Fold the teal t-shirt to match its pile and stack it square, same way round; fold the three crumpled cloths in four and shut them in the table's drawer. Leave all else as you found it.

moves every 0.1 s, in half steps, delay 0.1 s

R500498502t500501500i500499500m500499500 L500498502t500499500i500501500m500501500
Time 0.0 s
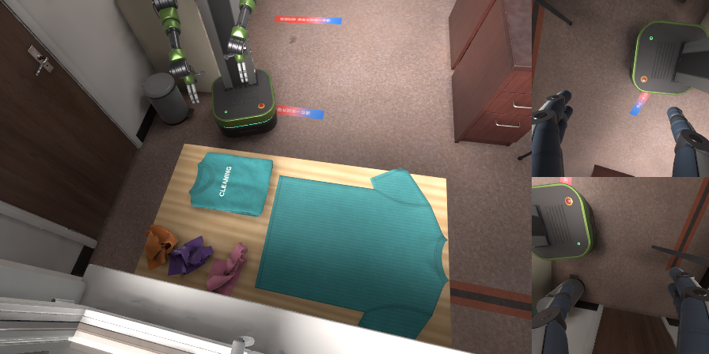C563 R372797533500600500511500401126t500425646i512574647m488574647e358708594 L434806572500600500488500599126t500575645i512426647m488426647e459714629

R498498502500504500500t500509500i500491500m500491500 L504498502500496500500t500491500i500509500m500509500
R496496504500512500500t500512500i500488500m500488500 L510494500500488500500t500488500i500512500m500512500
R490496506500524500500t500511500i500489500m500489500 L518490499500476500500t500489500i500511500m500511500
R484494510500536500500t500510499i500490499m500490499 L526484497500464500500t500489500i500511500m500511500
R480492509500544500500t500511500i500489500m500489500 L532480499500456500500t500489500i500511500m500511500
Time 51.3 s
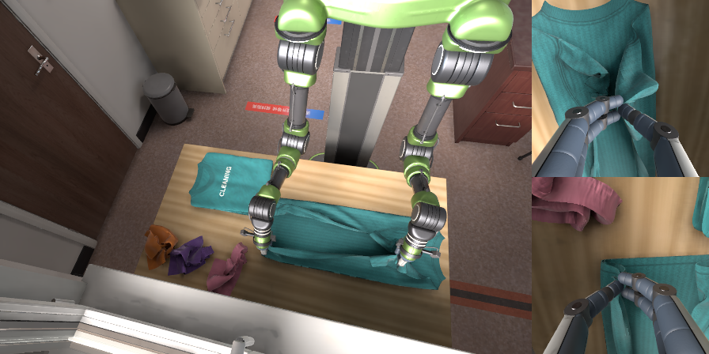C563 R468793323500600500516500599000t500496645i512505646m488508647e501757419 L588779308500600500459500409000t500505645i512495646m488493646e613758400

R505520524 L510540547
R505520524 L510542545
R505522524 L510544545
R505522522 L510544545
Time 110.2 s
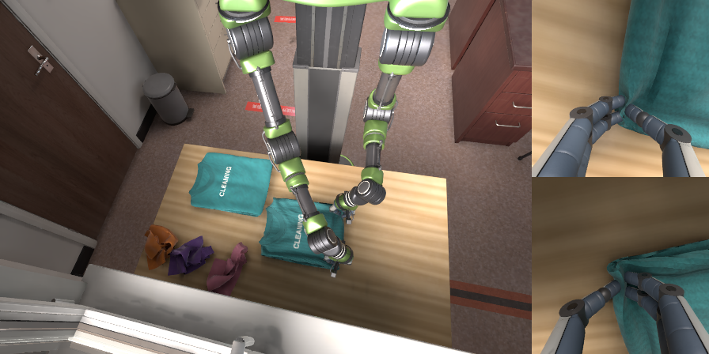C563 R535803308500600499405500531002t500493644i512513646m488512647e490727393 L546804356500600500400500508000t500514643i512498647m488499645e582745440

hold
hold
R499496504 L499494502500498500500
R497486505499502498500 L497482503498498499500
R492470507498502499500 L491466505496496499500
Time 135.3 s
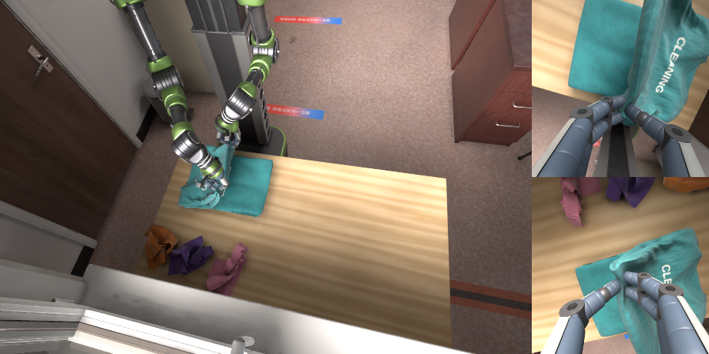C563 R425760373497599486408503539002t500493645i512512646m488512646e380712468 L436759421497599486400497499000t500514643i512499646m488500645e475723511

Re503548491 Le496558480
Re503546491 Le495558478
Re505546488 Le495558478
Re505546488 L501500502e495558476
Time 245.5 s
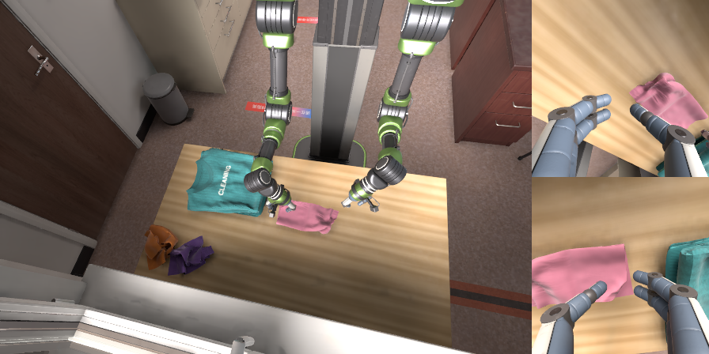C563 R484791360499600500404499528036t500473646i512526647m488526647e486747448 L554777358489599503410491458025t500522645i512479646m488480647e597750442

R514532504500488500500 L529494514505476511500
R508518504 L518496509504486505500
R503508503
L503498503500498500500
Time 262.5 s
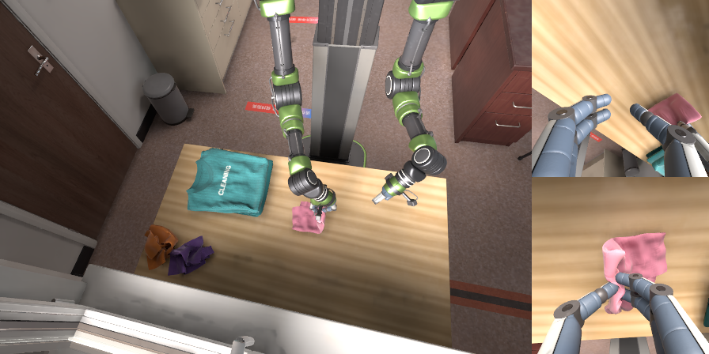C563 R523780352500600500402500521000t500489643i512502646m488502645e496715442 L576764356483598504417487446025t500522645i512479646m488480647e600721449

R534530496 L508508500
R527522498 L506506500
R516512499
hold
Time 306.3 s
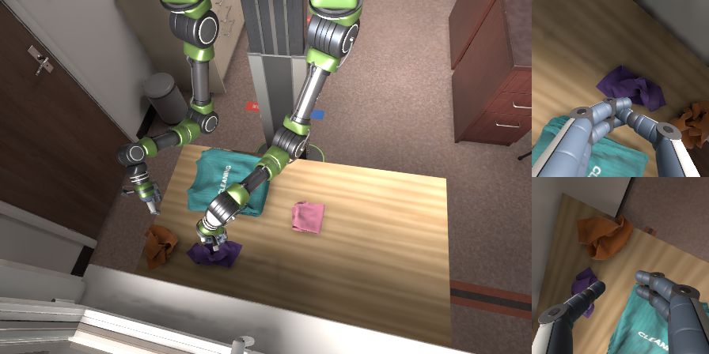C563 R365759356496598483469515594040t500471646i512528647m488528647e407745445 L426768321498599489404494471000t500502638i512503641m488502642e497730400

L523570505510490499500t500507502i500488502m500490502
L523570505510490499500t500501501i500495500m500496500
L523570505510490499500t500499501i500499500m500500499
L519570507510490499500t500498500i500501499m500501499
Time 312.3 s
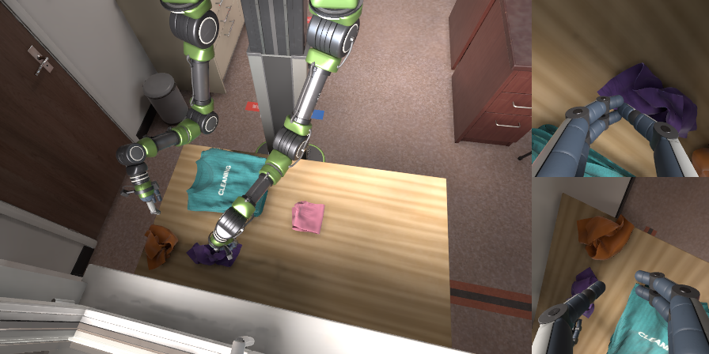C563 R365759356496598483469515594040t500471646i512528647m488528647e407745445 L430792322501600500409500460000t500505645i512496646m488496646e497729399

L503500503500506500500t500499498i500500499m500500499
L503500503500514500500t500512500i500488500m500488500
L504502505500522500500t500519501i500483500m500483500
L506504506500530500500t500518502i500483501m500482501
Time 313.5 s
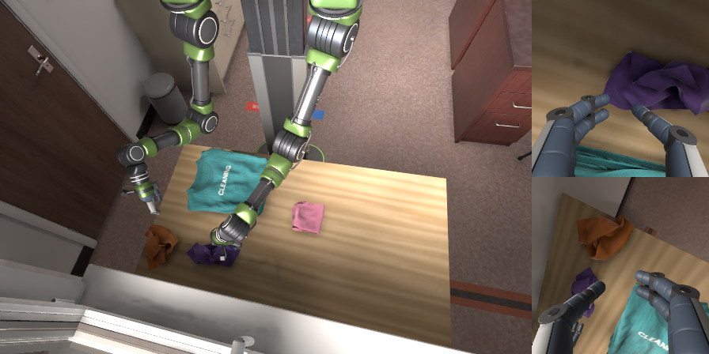C563 R365759356496598483469515594040t500471646i512528647m488528647e407745445 L431794324500600500400500504030t500524646i512477647m488477647e497726395

L506516506501538502500
L504526507500536500500
L502530508500530500500
L502526506500522500500
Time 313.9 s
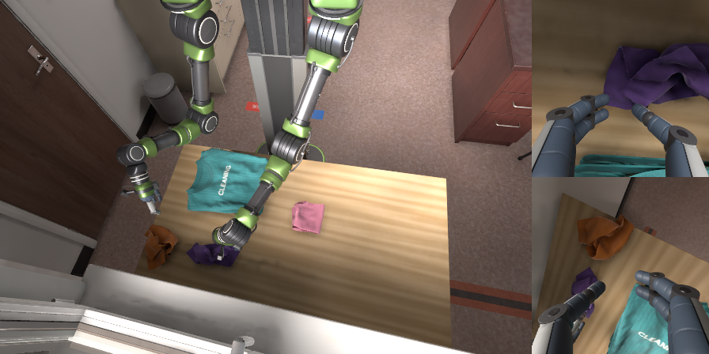C563 R365759356496598483469515594040t500471646i512528647m488528647e407745445 L431798325500600500403500525030t500524646i512477647m488477647e496723392

L503514503500514500500
L503504503
hold
L503498503
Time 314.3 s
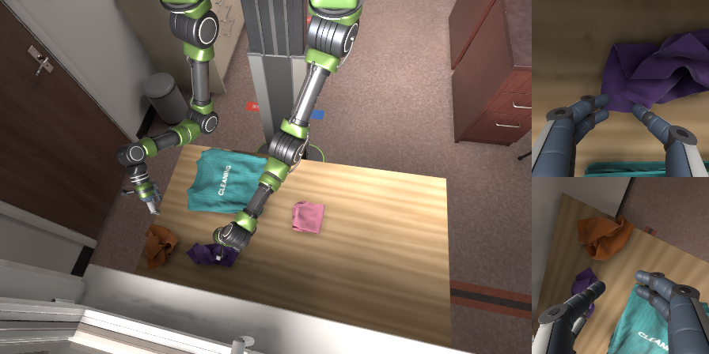C563 R365759356496598483469515594040t500471646i512528647m488528647e407745445 L431800325500600500406500533030t500524646i512477647m488477647e494720389

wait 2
L503508501
L503524501
L503530501
L503522501
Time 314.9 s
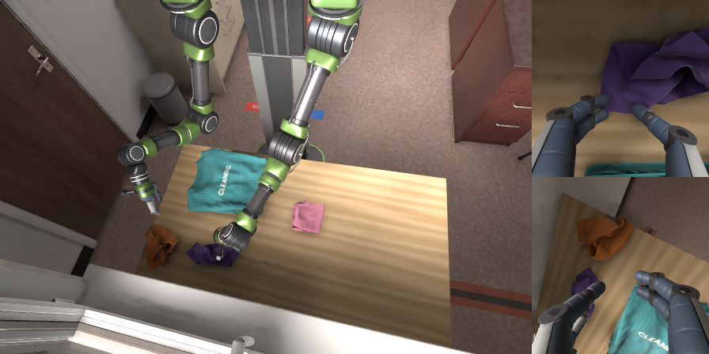C563 R365759356496598483469515594040t500471646i512528647m488528647e407745445 L431802325500600500406500533030t500524646i512477647m488477647e494719388

L503514503
L503508503
hold
hold
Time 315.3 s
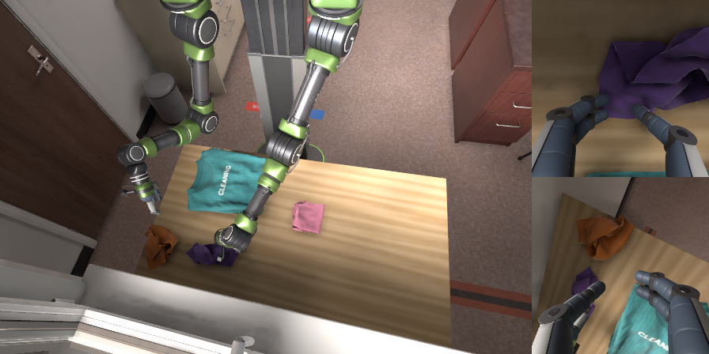C563 R365759356496598483469515594040t500471646i512528647m488528647e407745445 L431805325500600500406500533030t500524645i512477646m488477646e493716386

L504504505
hold
hold
hold
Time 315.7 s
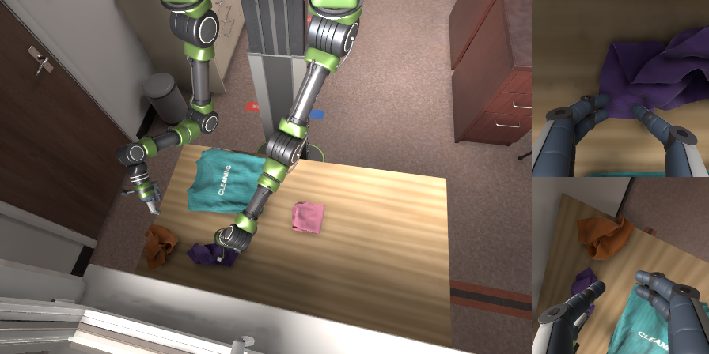C563 R365759356496598483469515594040t500471646i512528647m488528647e407745445 L431805325500600500406500533030t500524645i512477646m488477646e492716386

hold
Lt500495500i500505500m500504500
hold
Lt500495500m500504500
Lt500495500i500505500m500504500
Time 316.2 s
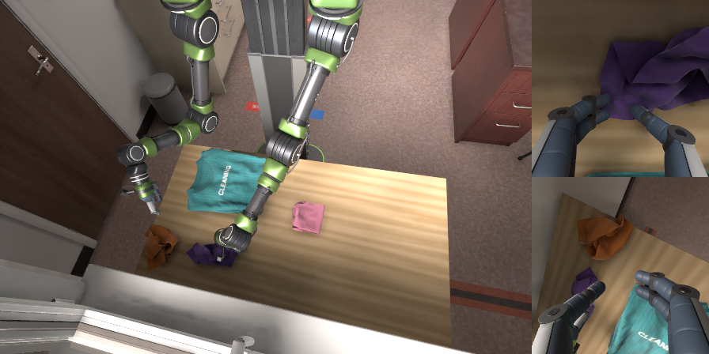C563 R365759356496598483469515594040t500471646i512528647m488528647e407745445 L431805325500600500406500533024t500521645i512480646m488479646e492716386

L506504505t500496500m500504500
Lt500496500i500504500m500504500
L506506505t500496500i500504500m500504500
Lt500496500i500504500m500504500
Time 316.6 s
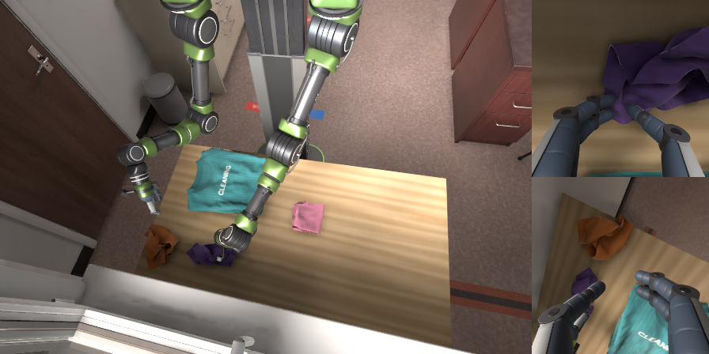C563 R365759356496598483469515594040t500471646i512528647m488528647e407745445 L431805325500600500406500533015t500516645i512485646m488484646e492716386

L506504505t500496500i500504500m500504500
Lt500496501i500504501m500504501
Lt500496501i500504501
Lt500496500i500504500m500504500
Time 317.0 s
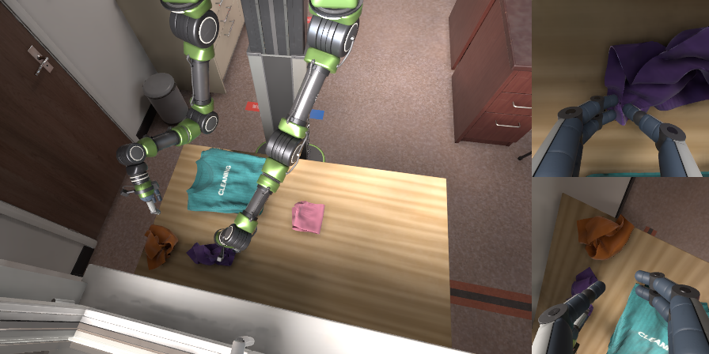C563 R365759356496598483469515594040t500471646i512528647m488528647e407745445 L431805325500600500406500533006t500511645i512489646m488488646e492715386

L506506506t500495500i500506500m500505500
Lt500495500i500506500m500506500
Lt500499500i500506500
L504506507t500500499i500507499m500501499
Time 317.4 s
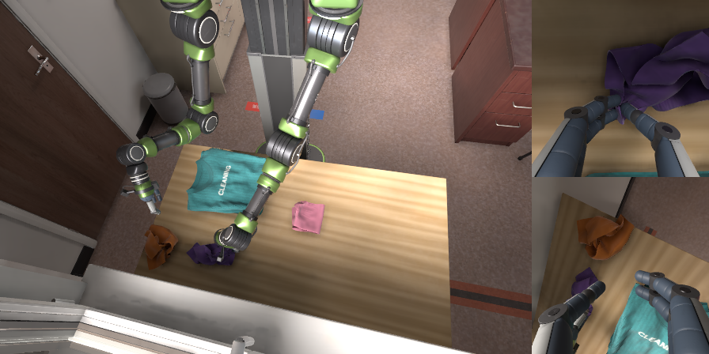C563 R365759356496598483469515594040t500471646i512528647m488528647e407745445 L431805325500600500406500533000t500509647i512493648m488490648e492715386

L504506507t500490495i500508496m500508496
Lt500478489i500516492m500517492
Lt500469481i500523486m500525487
Lt500469480i500525485m500526486
hold
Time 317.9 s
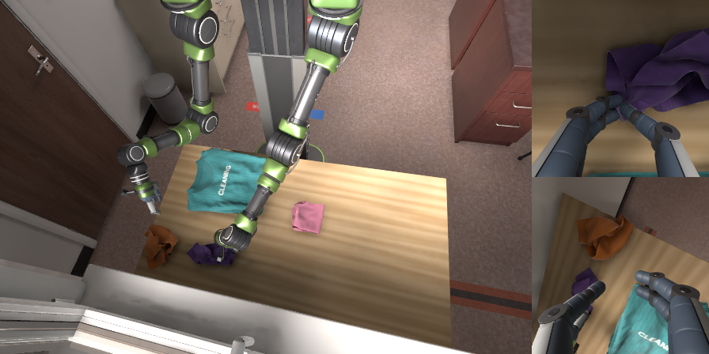C563 R365759356496598483469515594040t500471646i512528647m488528647e407745445 L431805325500600500406500533000t500506645i512494647m488493647e492716386

Lm500524487
hold
hold
L504506507
hold
hold
L506504506
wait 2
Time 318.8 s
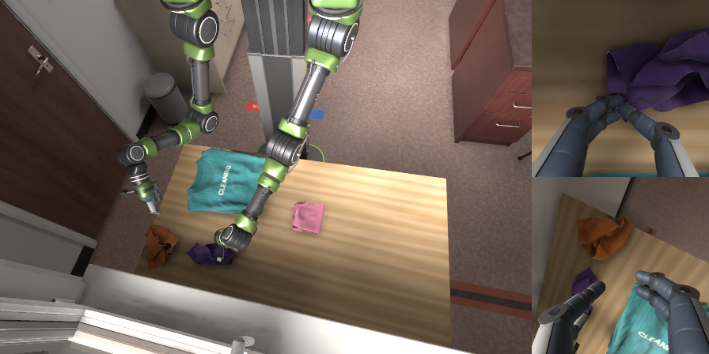C563 R365759356496598483469515594040t500471646i512528647m488528647e407745445 L431805325500600499406500533000t500505644i512495647m488493646e492716386

hold
L504494505502498499500t500473483i500523487m500522488
L504484505t500476486i500521489m500520490
L501466504t500478488i500519490m500518491
L499450503500496500500t500480489i500518491m500517492
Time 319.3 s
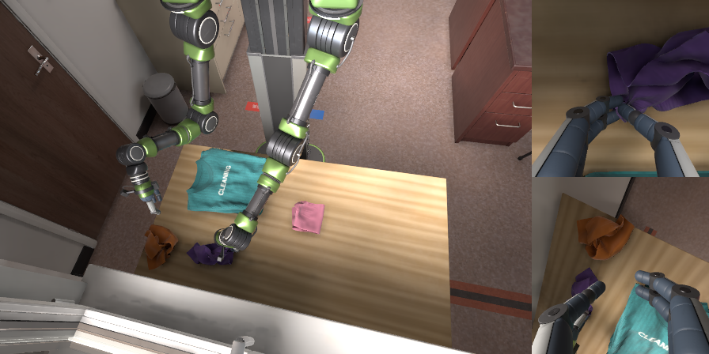C563 R365759356496598483469515594040t500471646i512528647m488528647e407745445 L431804325500600500405500532000t500505644i512495647m488493646e493717387

L496440499500492500500t500481490i500517492m500516493
L495440497498488501500i500516492m500515493
L492440496498486501500t500482491
L490442495496484501500i500515492m500514493
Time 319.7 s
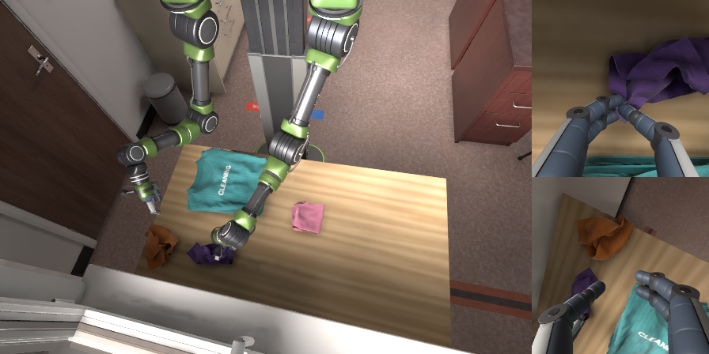C563 R365759356496598483469515594040t500471646i512528647m488528647e407745445 L430796325500600500404500529000t500505644i512495647m488493647e495721390

L490440495496482501500t500483491
L490442495496482501500
L490440495494480502500
L490440495494480502500i500515493m500514494
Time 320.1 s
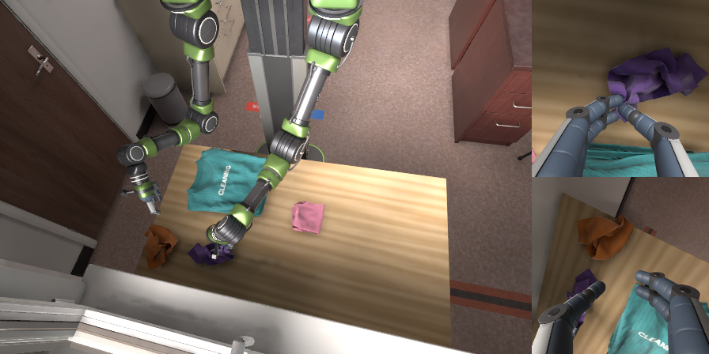C563 R365759356496598483469515594040t500471646i512528647m488528647e407745445 L428786324500600498402500520000t500505645i512495647m488493647e495723393

L491440497492478502500t500484492
L492442496494478502500
L492442496492478502500
L492442496494480502500
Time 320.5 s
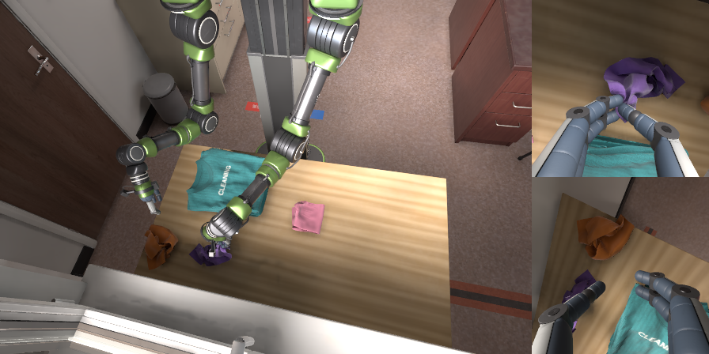C563 R365759356496598483469515594040t500471646i512528647m488528647e407745445 L426777323499600494400499508000t500505645i512495647m488493647e495725395

L494450495494482502500
L495460497497486503500
L499474498
L501486502498496501500
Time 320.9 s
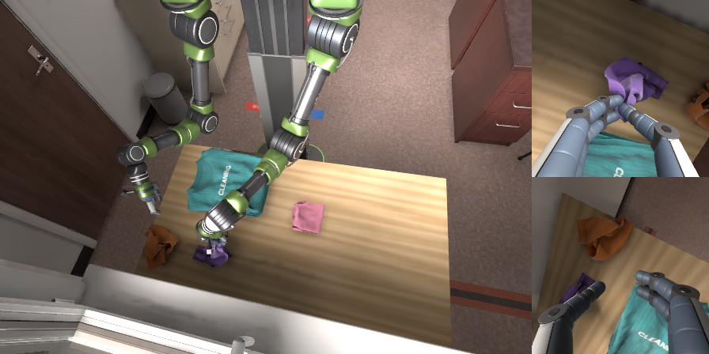C563 R365759356496598483469515594040t500471646i512528647m488528647e407745445 L425768321499600491400498497000t500505645i512495647m488493647e495726396

hold
hold
hold
hold
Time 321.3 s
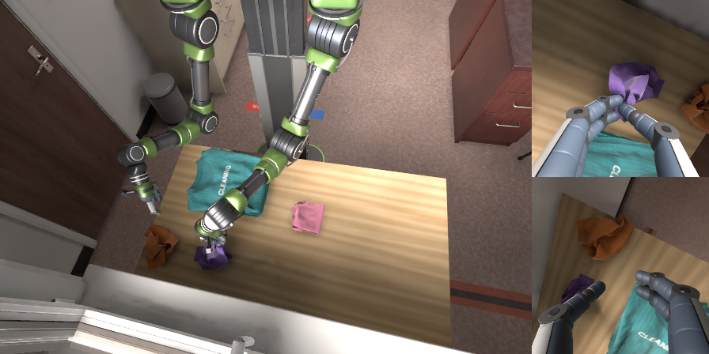C563 R365759356496598483469515594040t500471646i512528647m488528647e407745445 L425767321499600490400498495000t500505645i512495647m488493647e495726396

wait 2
L504486501497498503500
L508470500495494504500
L514446498489488505500
L518430498487484506500
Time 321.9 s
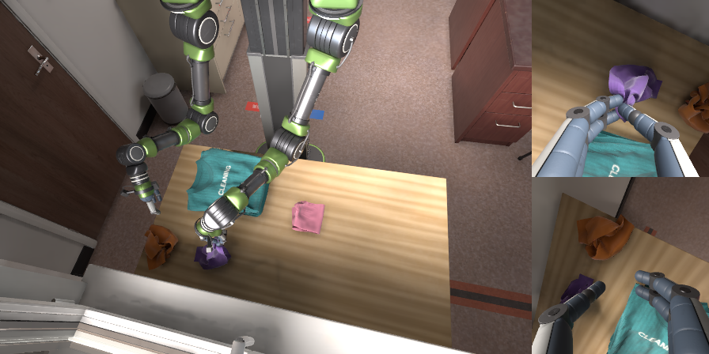C563 R365759356496598483469515594040t500471646i512528647m488528647e407745445 L425764321498599489400497493000t500505645i512495647m488493647e495726397

L521418500485484507500
L521414500483484507500
L523416499483484507500
L525418499483482507500
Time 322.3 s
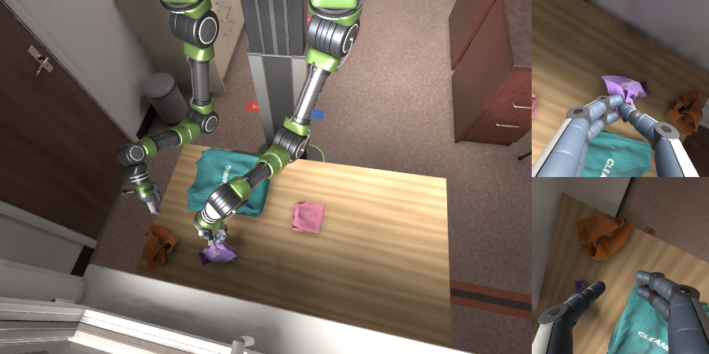C563 R365759356496598483469515594040t500471646i512528647m488528647e407745445 L428751321495598480402492485000t500505645i512495647m488493647e497729399

L534420500486482509500
L543424503488484508500
L550428505488484508500
L552428505488484508500
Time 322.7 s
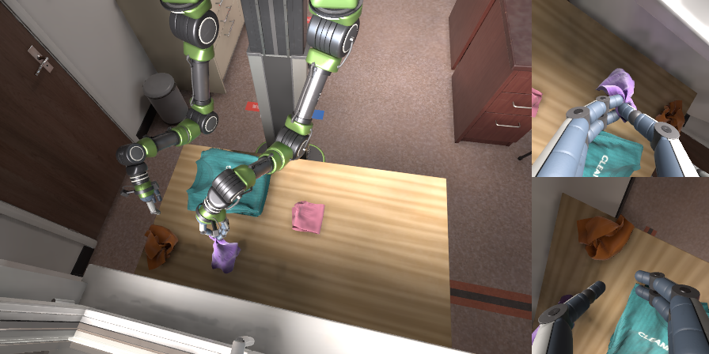C563 R365759356497598483469515594040t500471646i512528647m488528647e407745445 L433738320493596471404486476000t500505645i512495647m488493647e499731401

L552428505488484508500
L552430505488486508500
L557438507489486505500
L562446510491488505500
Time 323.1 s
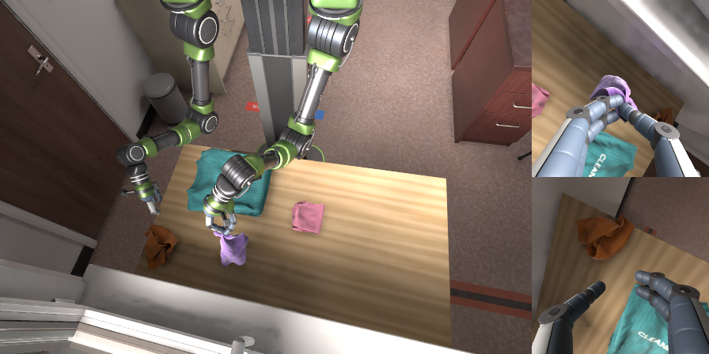C563 R365759356496598483469515594040t500471646i512528647m488528647e407745445 L442727321491593464407479469000t500505645i512494647m488493647e501733402

L571462513493488504500
L579476519495492506500
L582488522497492505500
L585490524499492503500
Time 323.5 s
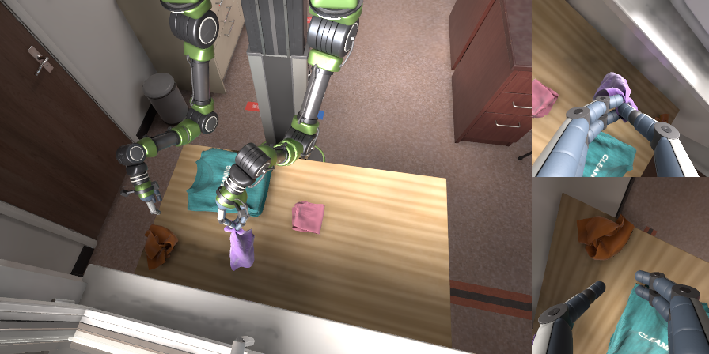C563 R365759356497598483469515594040t500471646i512528647m488528647e407745445 L453721323491591460410475464000t500505645i512494647m488493647e505735403

L585492524501492502500
L582492522501494502500
L573494519501494502500
L557494516
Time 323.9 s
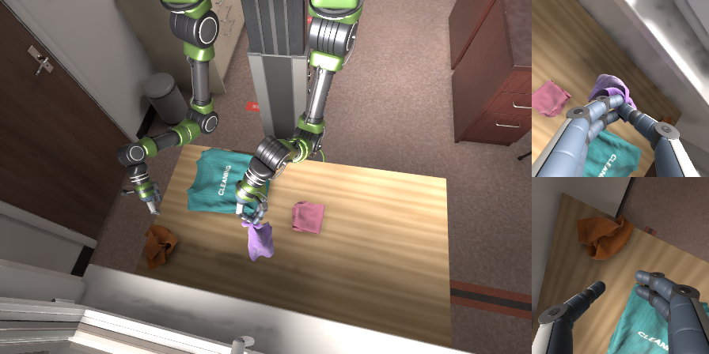C563 R365759356496598483469515594040t500471646i512528647m488528647e407745445 L467719326491591459412473461000t500505645i512494647m488493647e512739406

L535496510
L516496505500498500500
L505500503
hold
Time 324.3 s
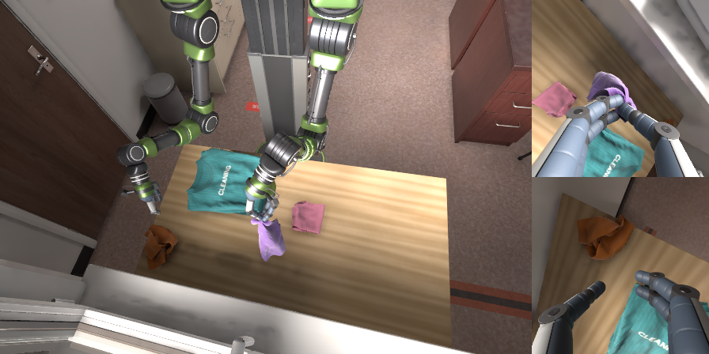C563 R366759356496598483469515594040t500471646i512528647m488528647e407745445 L472719327491591459413473459000t500505645i512494647m488493647e515740407

hold
hold
hold
B500503500
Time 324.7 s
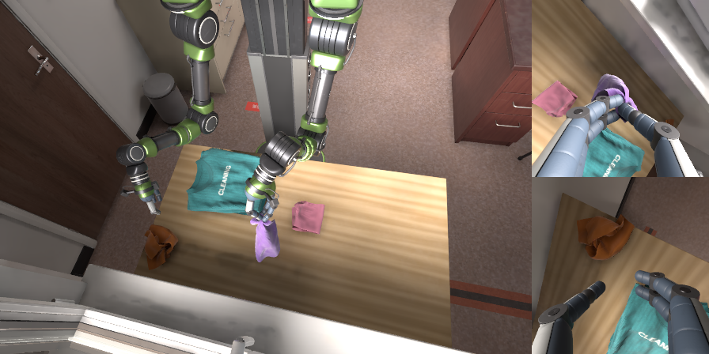C563 R365759356496598483469515594040t500471646i512528647m488528647e407745445 L472719327491591459413473459000t500505645i512494647m488493647e515740407

B500510500
B500520500
B499530500
B499540500
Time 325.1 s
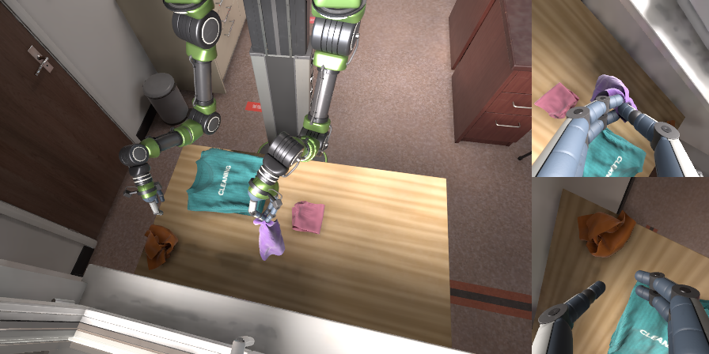C563 R369759355497598483469515594040t500471646i512528647m488528647e410745444 L476719327492591459413473459000t500505645i512494647m488493647e519740406

B499549500
B499557500
B499562500
B499567501
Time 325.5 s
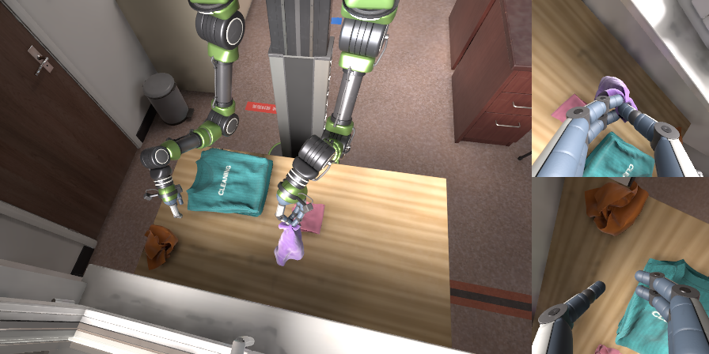C563 R391759351497598483469515594040t500471646i512528647m488528647e429745440 L498719322491591459413473459000t500505645i512494647m488493647e537740403

B499570501
B499572500
B499573500
B499572500
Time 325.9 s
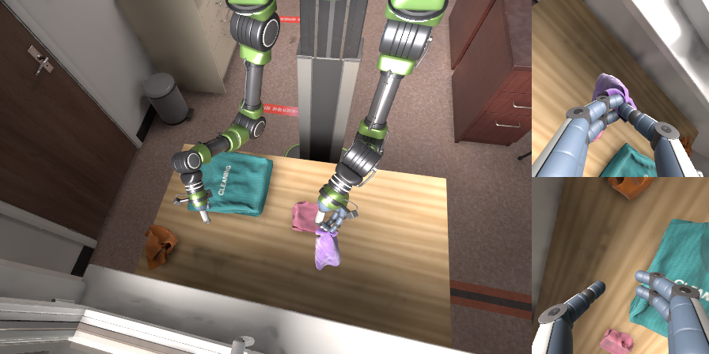C563 R419759345496598483469515594040t500471646i512528647m488528647e457745435 L526719316491591459413473459000t500505645i512494647m488493647e565740397

B499569501
B499565500
B499559501
B499552500
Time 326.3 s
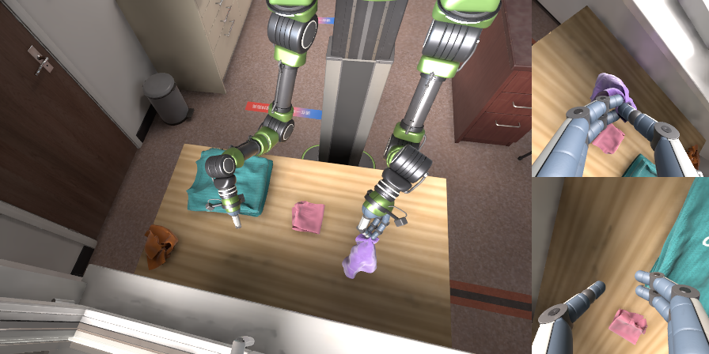C563 R447759339496598483469515594040t500471646i512528647m488528647e485745429 L554719311491591459413473459000t500505645i512494647m488493647e593740391

B499544500
B499536500
B500526500
B500516500
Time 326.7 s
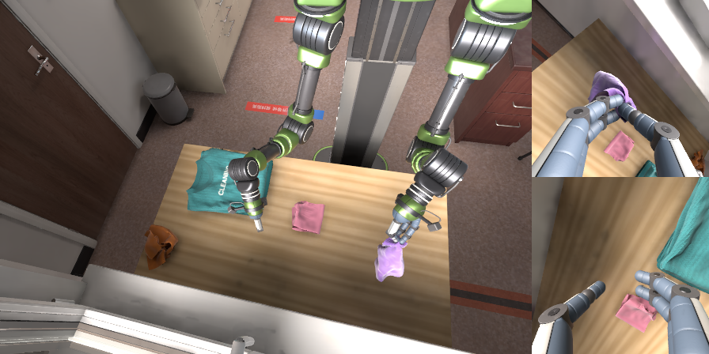C563 R464759335496598483469515594040t500471646i512528647m488528647e503745425 L571719307491591459413473459000t500505645i512494647m488493647e612740388

L495498504
hold
hold
hold
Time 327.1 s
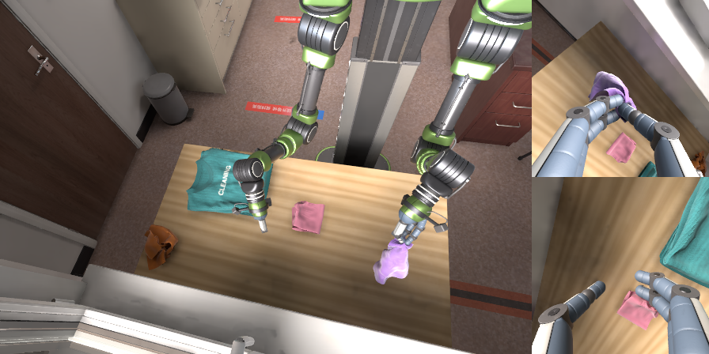C563 R466759335496598483469515594040t500471646i512528647m488528647e507745424 L573719307491591459413473459000t500505645i512494647m488493647e616740387

hold
hold
hold
hold
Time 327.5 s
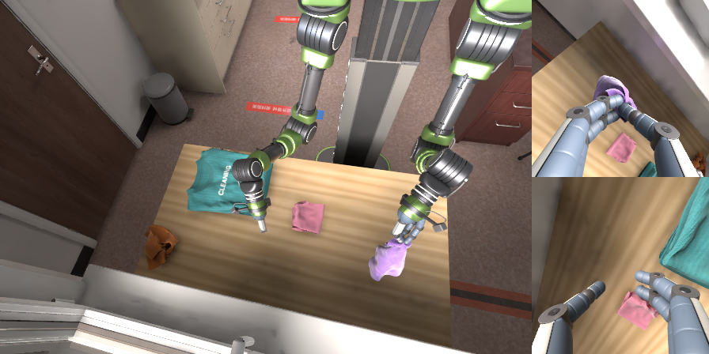C563 R466759335496598483469515594040t500471646i512528647m488528647e507745424 L573719307491591459413473459000t500505645i512494647m488493647e616740387

hold
hold
hold
hold
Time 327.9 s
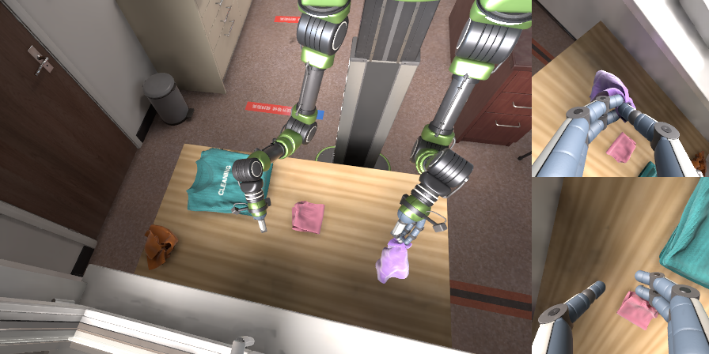C563 R466759335497598483469515594040t500471646i512528647m488528647e507745424 L573719307491591459413473459000t500505645i512494647m488493647e616740387

hold
hold
hold
hold
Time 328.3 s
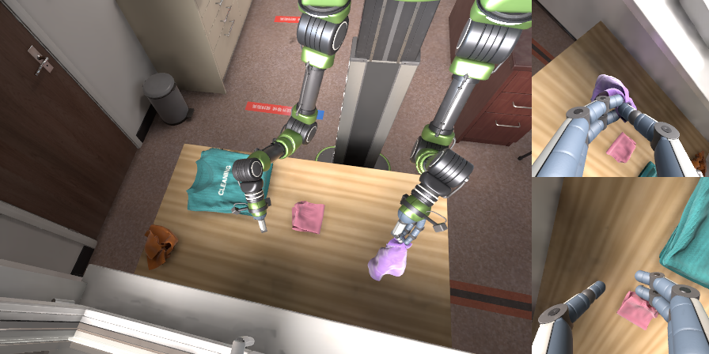C563 R466759335496598483469515594040t500471646i512528647m488528647e507745424 L573719307491591459413473459000t500505645i512494647m488493647e616740387

hold
hold
hold
hold
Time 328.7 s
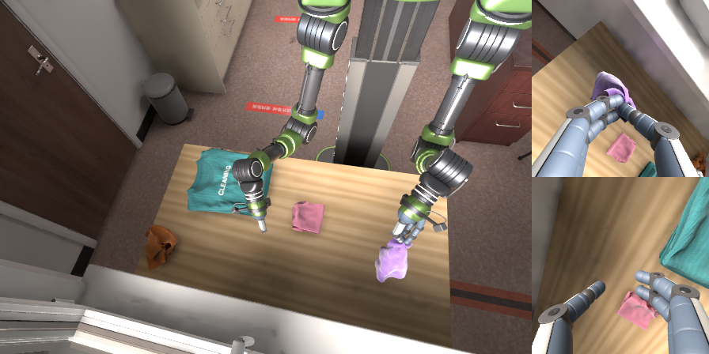C563 R466759335496598483469515594040t500471646i512528647m488528647e507745424 L573719307491591459413473459000t500505645i512494647m488493647e616740387

hold
hold
hold
hold
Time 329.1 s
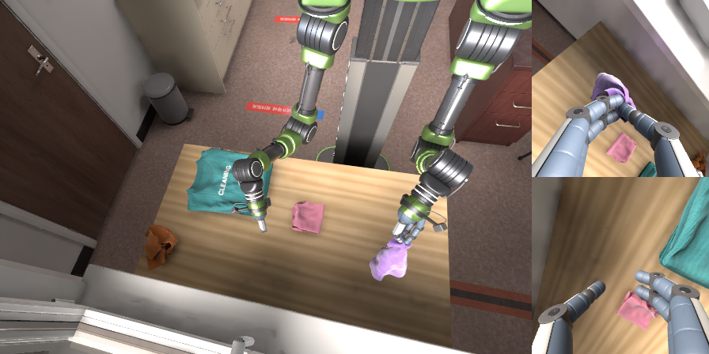C563 R466759335496598483469515594040t500471646i512528647m488528647e507745424 L573719307491591459413473459000t500505645i512494647m488493647e616740387

hold
hold
hold
hold
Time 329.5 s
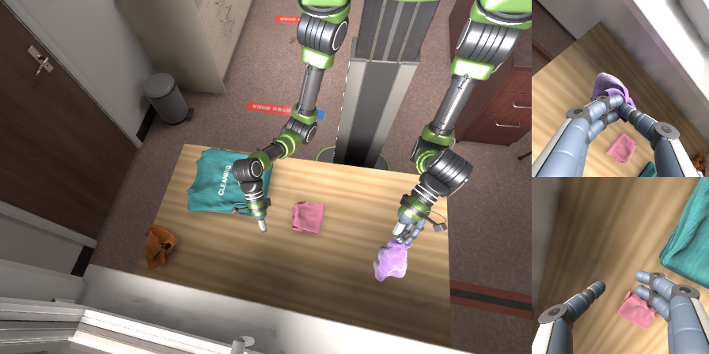C563 R466759335496598483469515594040t500471646i512528647m488528647e507745424 L573719307491591459413473459000t500505645i512494647m488493647e616740387

hold
hold
hold
hold
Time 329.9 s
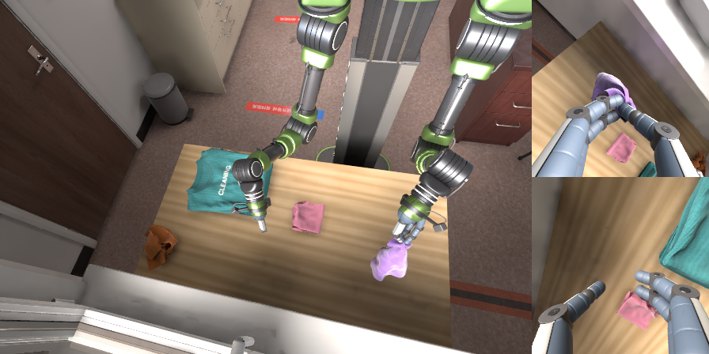C563 R466759335496598483469515594040t500471646i512528647m488528647e507745424 L573719307491591459413473459000t500505645i512494647m488493647e616740387

hold
hold
hold
hold
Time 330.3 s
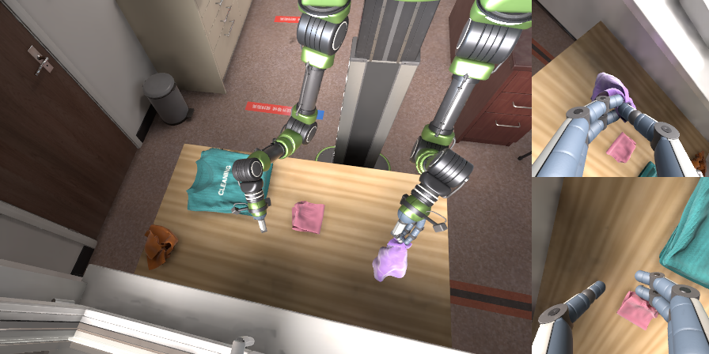C563 R466759335496598483469515594040t500471646i512528647m488528647e507745424 L573719307491591459413473459000t500505645i512494647m488493647e616740387

hold
hold
hold
hold
hold
